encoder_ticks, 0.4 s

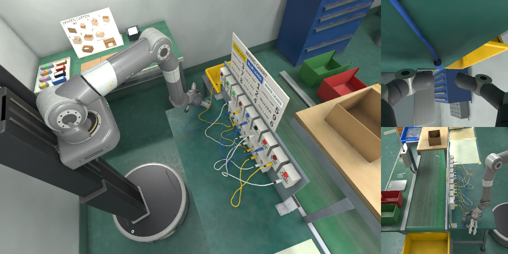R joints -12 82 7 95 17 -54 -76, 682 206 782, 72 22 -66, -19 98 11, 28, tips 0 -26 158, 30 125 157, 0 25 160, -30 125 157. Torso joints 953. Base. Camera 287 -576 1781, 17 53 -83, 87 -48 -13
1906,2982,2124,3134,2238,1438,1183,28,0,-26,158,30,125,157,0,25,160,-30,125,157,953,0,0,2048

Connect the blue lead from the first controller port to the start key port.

1927,3025,2112,3074,2140,1467,1197,16,0,-22,158,30,125,156,0,17,160,-30,125,157,953,0,0,2048
